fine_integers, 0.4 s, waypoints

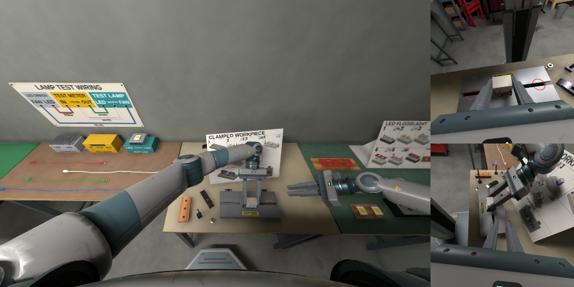R 407 -346 165, 22 67 -71, 95 -31 0, 19. L 393 -181 76, -71 2 -71, 2 100 0, 50. Base. Head 0 48. Camera 134 -5 793, 67 0 -75, 0 -100 0
40668,-34629,16550,-20614,-14961,-8544,1950,39276,-18150,7636,-196,-23564,-145,5040,0,0,0,-26,8381

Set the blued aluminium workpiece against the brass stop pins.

40732,-34586,16481,-20720,-14956,-8490,1950,39547,-17852,7618,-178,-23574,-163,4042,4,-4,1,-64,8368
